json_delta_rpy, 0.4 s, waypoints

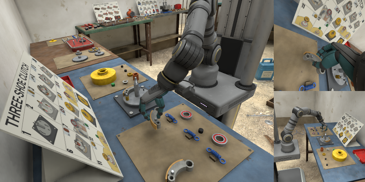R 513 173 57, -6 4 -100, 82 -57 -7, 17, tips 13 24 104, 19 54 105, 5 54 105. Base. Camera 731 495 405, -39 -75 -54, -86 51 -8

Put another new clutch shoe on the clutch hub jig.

{"arm": {"position": {"x": -1.7, "y": -56.1, "z": 16.3}, "rotation": {"roll": 0.0, "pitch": 0.1, "yaw": 32.5}, "grip": 0.02, "thumb": {"thumb_x": 0.6, "thumb_y": 13.4, "thumb_z": -3.8}, "index": {"index_x": -0.7, "index_y": -5.8, "index_z": -1.8}, "middle": {"middle_x": 0.6, "middle_y": -7.1, "middle_z": -2.3}}}
